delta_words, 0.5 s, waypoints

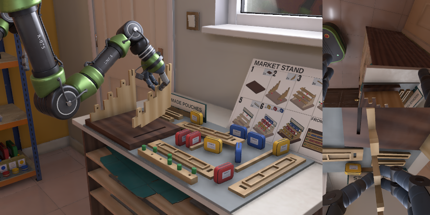R -20 364 1285, 15 87 47, -82 -16 55, 2, tips 0 -9 144, 12 10 146, -12 10 146. L -567 328 1627, 30 95 -5, 69 -18 70, 126, tips 0 75 145, 12 -74 147, -12 -74 147. Base. Camera 1419, -1 33 94, 100 3 0

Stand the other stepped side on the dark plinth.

R left 2 down 20 near 42 cw 15 tipleft 1 close 2t500526485i500478488m500477489 L right 0
